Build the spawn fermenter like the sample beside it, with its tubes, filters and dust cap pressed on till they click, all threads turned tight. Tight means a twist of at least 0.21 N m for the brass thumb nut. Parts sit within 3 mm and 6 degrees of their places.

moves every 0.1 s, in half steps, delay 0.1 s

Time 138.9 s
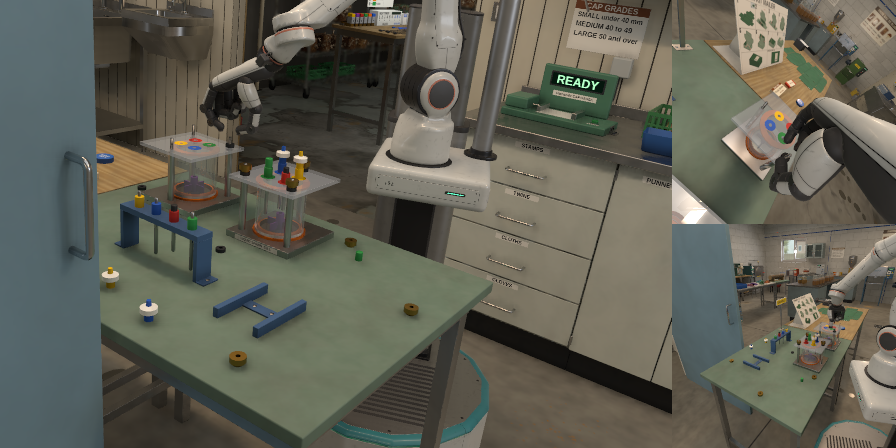C522 R449608640500600502405500530016t524540655i524593656m508561605r486557594l470555584e561483665

R504502469499464501500
R503502468499464501500
R503500468497462500500
R504500469497462500500
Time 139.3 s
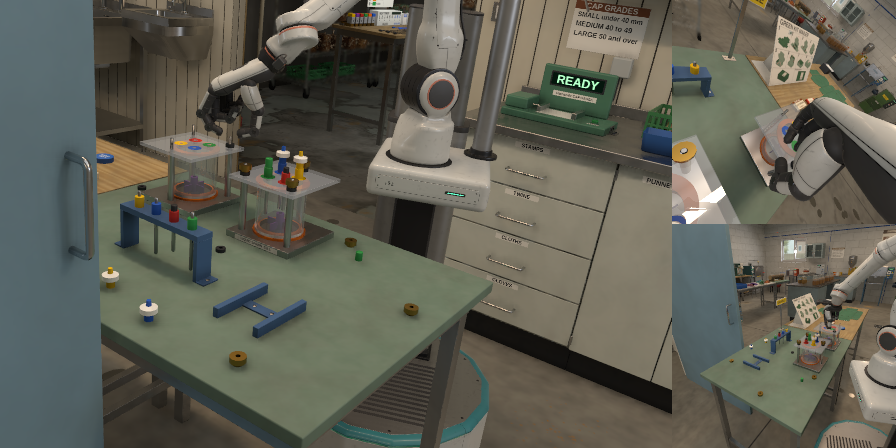C522 R449608633500600502400500503016t524540655i524593656m508561605r486557594l470555585e562483665

R504500472497468500500
R504500475500472500500
R502500476500474500500
R501502477497474500500
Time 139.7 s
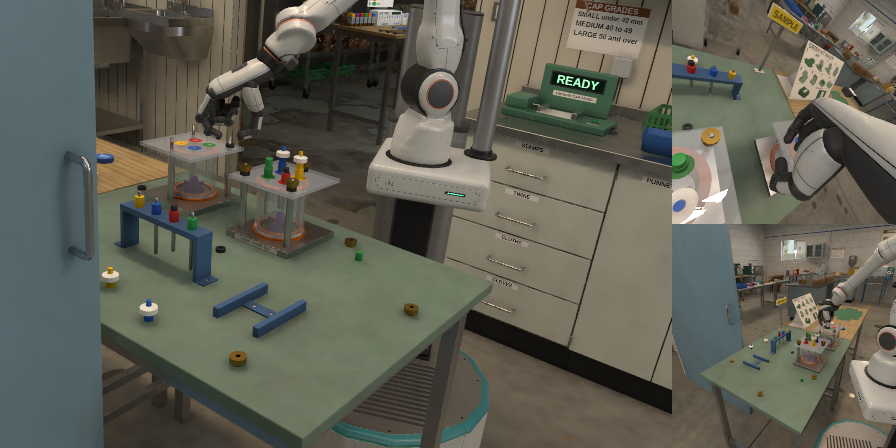C522 R450608627500600502402500479016t524540655i524593656m508561605r486557594l470555585e561483665

R502502479497476500500
R502500479499476499500
R504500478499476499500
R502500476497474500500
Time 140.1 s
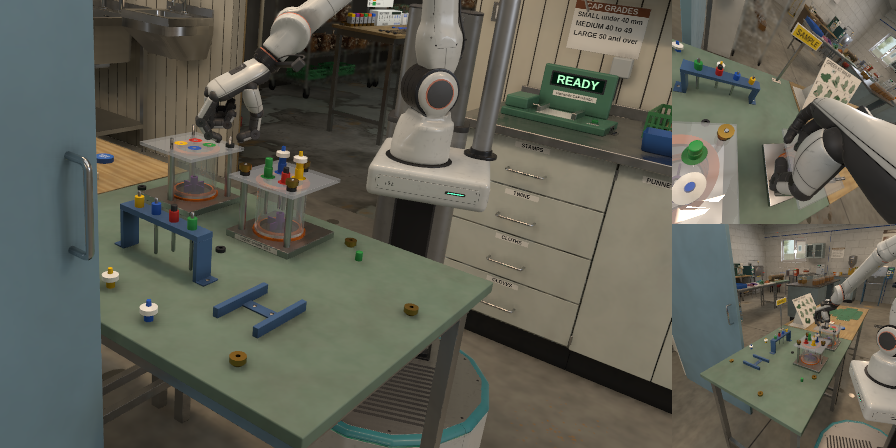C522 R450608624500600502407500463016t524540655i524593656m508561605r486557594l470555585e559483665

R503500473497472500500
R503500470497468500500
R504500466499464499500
R504498466499462499500
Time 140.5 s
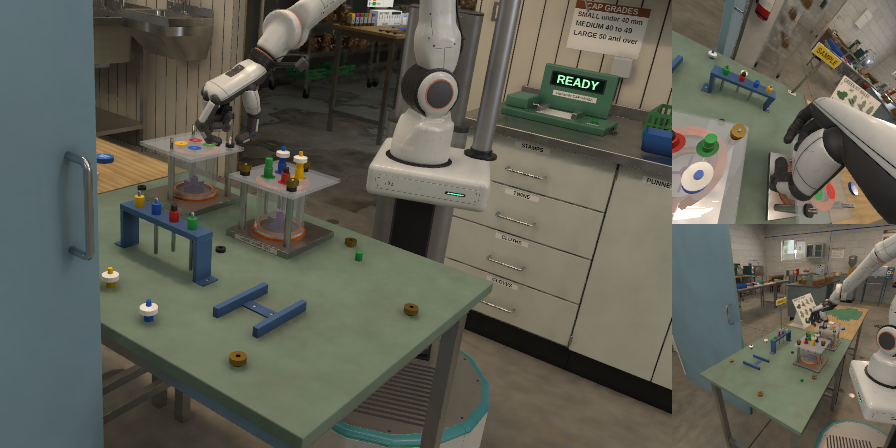C522 R451609617499600502419500441016t524540655i524593656m508561605r486557594l470555585e555484664

R504500466497462500500
R504500466497462500500
R504502466499464499500
R503500468499464499500
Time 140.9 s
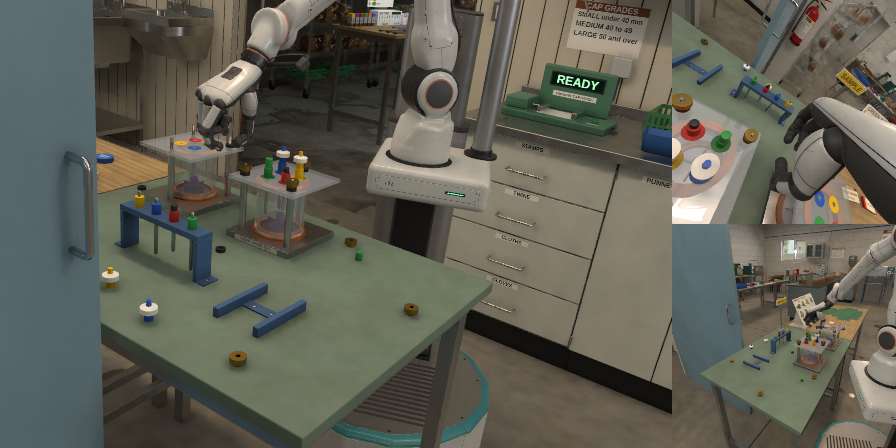C522 R451609610499600502439500420016t524540655i524593656m508561605r486557594l470555585e549485662

R504500466499462499500
R506500468499462499500
R506502468499464499500
R504502469499464499500
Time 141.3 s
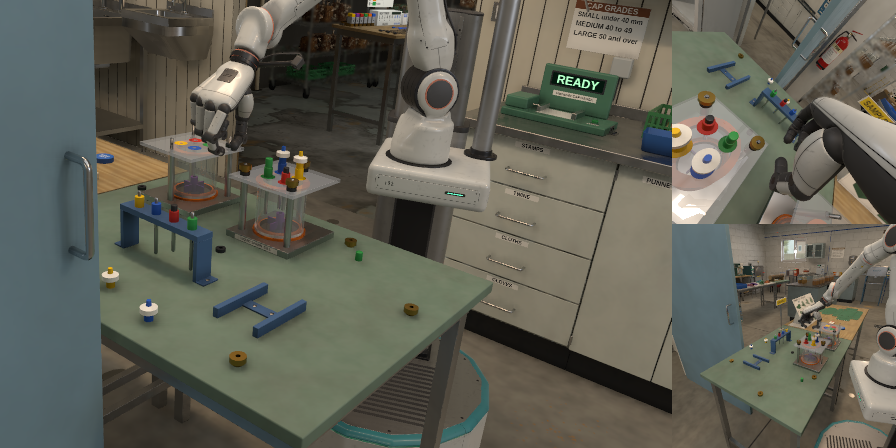C522 R452609603499600502464501407016t524540655i524593656m508561605r486557594l470555585e541487659

R503500468499462499500
R503500468499462499500
R506500468499464499500
R506502468499464499500
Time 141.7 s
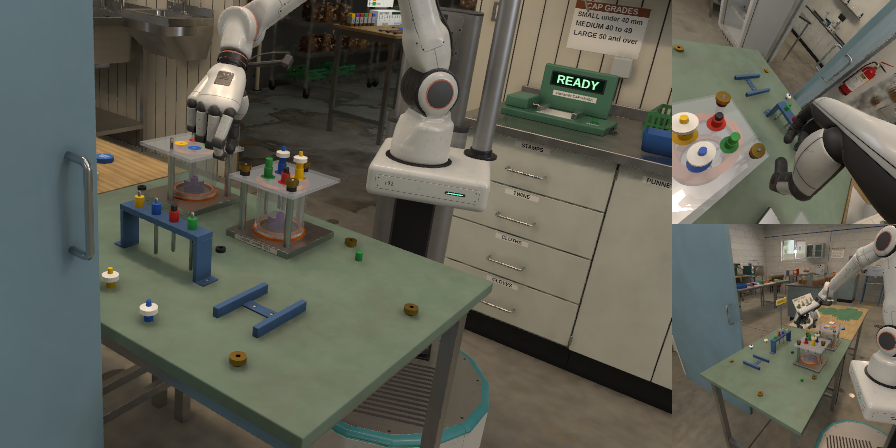C522 R452609596498600501492501400016t524540655i524593656m508561605r486557594l470555585e533490656

R504502469499464499500
R504502469499464499500
R504504469499464499500
R506506468500464500500
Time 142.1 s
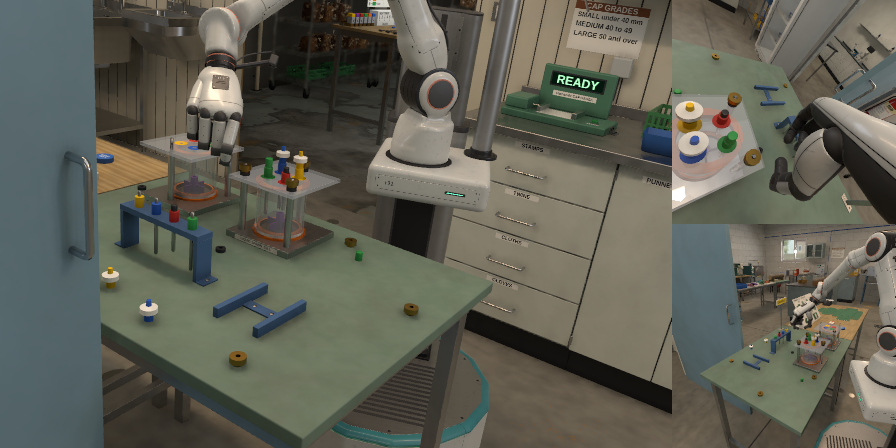C522 R453610589499600500520500402016t524540655i524593656m508561605r486557594l470555585e525494651

R503510468501462499500
R503514468501462499500
R504522469499464499500
R506530468499464499500
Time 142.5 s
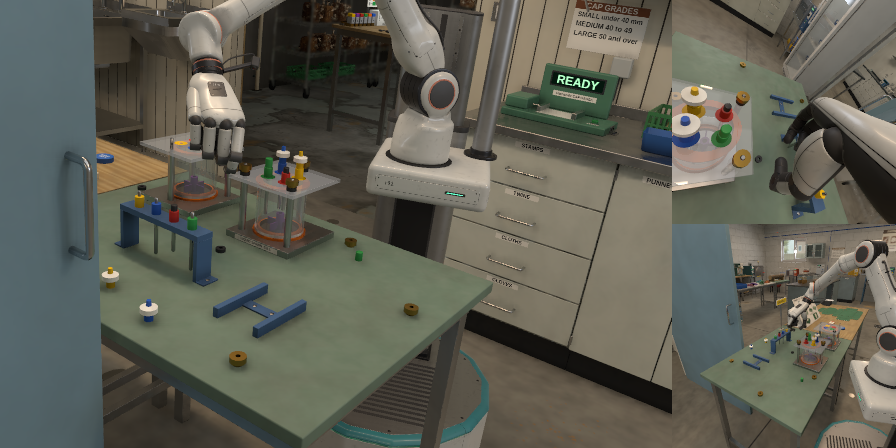C522 R454613581499600500547501412016t524540655i524593656m508561605r486557594l470555585e517501645

R506546471500466500500
R502570476500472500500
R504590483500480500500
R502600493
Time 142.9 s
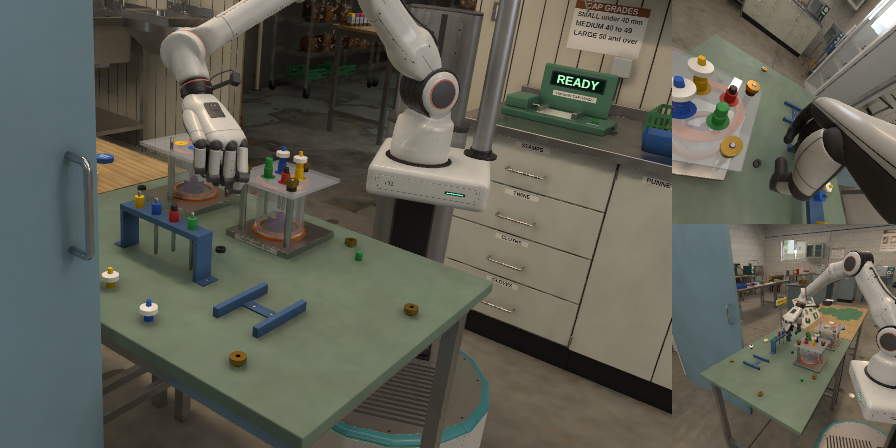C522 R454623576499600500565500424016t524540655i524593656m508561605r486557594l470555585e510509639

R501598499
R501584501
R501560501
R501528501
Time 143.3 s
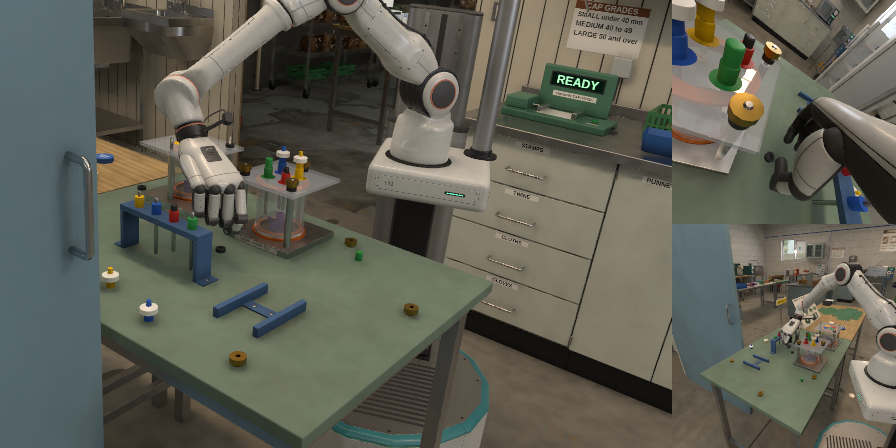C522 R454646575500600501568500427016t524540655i524593656m508561605r486557594l470555585e501520634

hold
hold
hold
hold
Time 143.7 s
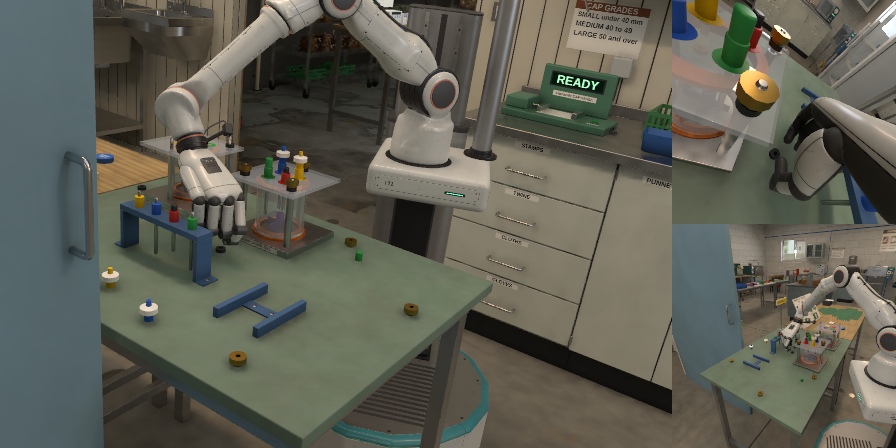C522 R454648575500600500568500427016t524540655i524593656m508561605r486557594l470555585e501521634

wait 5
R503496503
hold
hold
hold
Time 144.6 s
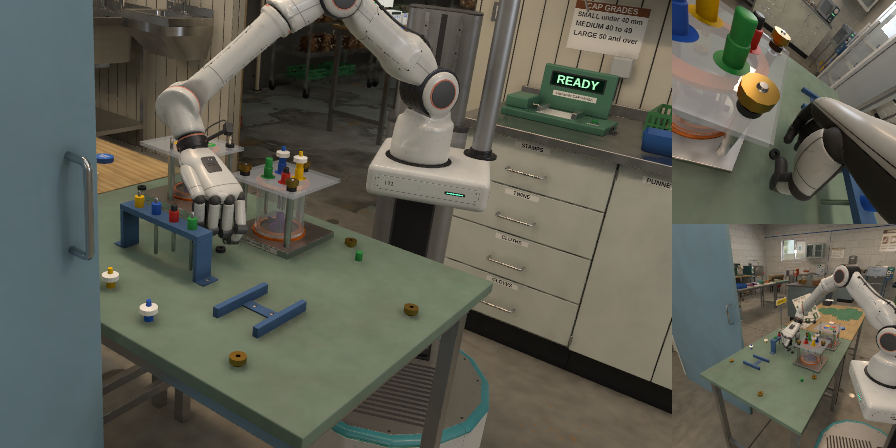C522 R454648575499600500568500427016t524540655i524593656m508561605r486557594l470555585e502520634

R503500500
R504504502
R507506502
R508506503
R507506505
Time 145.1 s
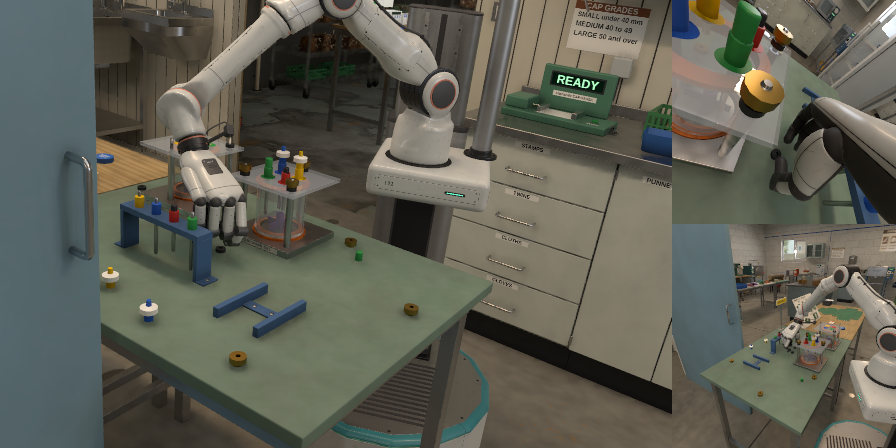C522 R455649575499600500568500427016t524540655i524593656m508561605r486557594l470555585e501521634

R506508503
R506508503
R504508502
R503508500500498500500
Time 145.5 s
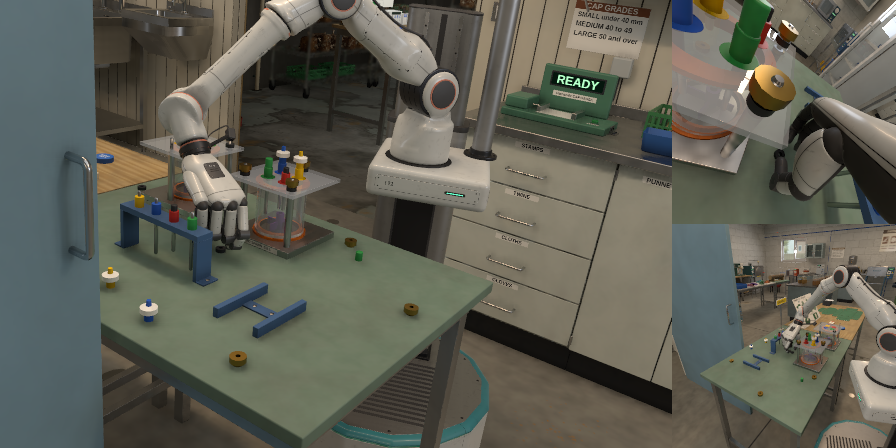C522 R456651576500600500568500427016t524540655i524593656m508561605r486557594l470555585e501521633

R503508500
R501508501
R503508503
R501506501
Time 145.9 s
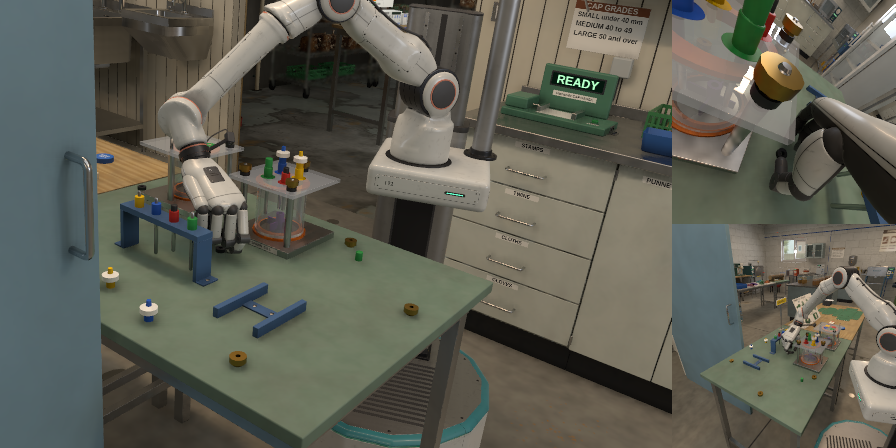C522 R456654576500600500569500427016t524540655i524593656m508561605r486557594l470555585e500523633

R503502500
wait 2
R501498501
Rt500505500i500496500
Ri500495500
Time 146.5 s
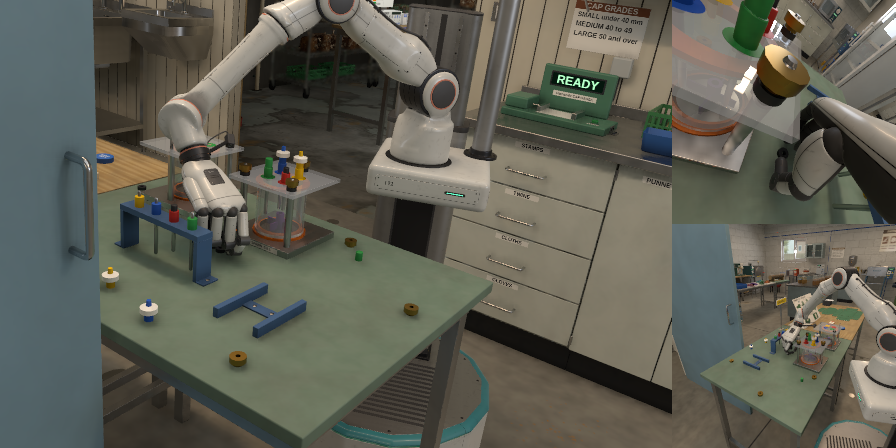C522 R456654576500600500569500427016t524540655i524593656m508561605r486557594l470555585e500523633

Ri500495500
Rt500502500i500495500
Rt500502500i501495500
Rt500502500i501494500
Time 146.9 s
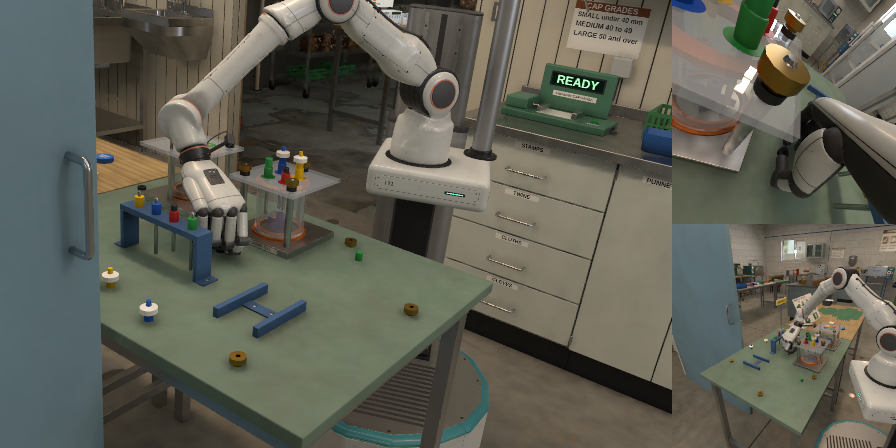C522 R456654576500600500569500427008t524545655i525588657m508561605r486557594l470555585e500523633

Rt500503500i501494500
Rt500503500i500494500
Rt500499500i500499499
Rt500501499i500497498m500501499r500500499l500500499
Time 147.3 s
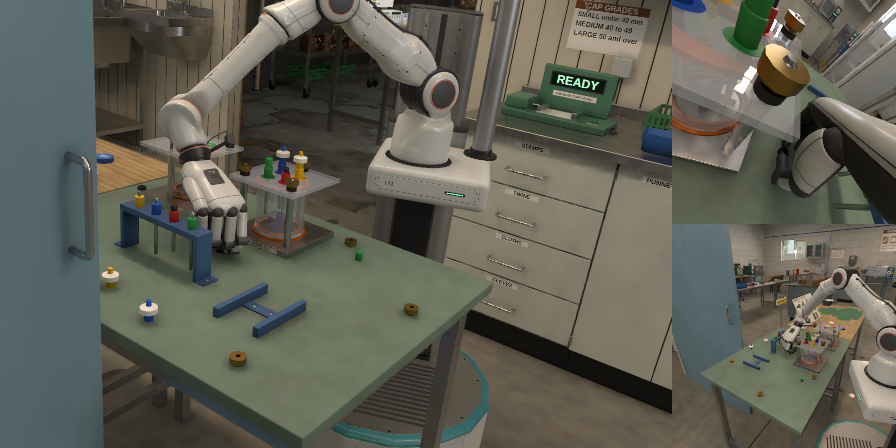C522 R456654576500600500569500427004t524547655i525583658m508561605r486557594l470555585e500523633

Rt501503498i501496497m500500496r500500496l500500497
Rm500500495l501500496
Rt501504499m500500495r500500496l501501496
Rt500505498i500495498m500500495r500500496l501501496
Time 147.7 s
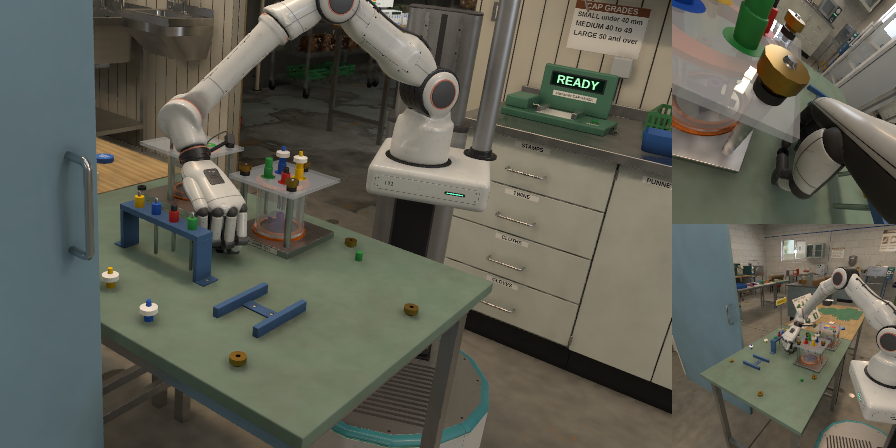C522 R456654576500600500569500427004t524546654i526582657m509561601r486557591l470555582e500523633

Rm500500496r500501496l501501496
Rm500500496r500501496l501501497
Ri501495498m500500496r500501496l500501497
R501492501m500500496r500501496l500501497
